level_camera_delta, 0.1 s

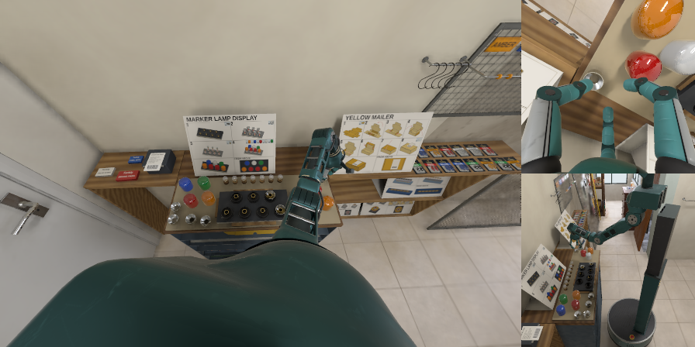R 292 667 463, -1 100 -1, -99 -1 -11, 54, tips 0 -35 153, 31 18 152, -30 17 153. Base. Head 25 55. Camera 759, 0 82 57, 100 0 0

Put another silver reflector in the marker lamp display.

R520503518501500499499t500500500i500500500m500500500 B500500500 E500500
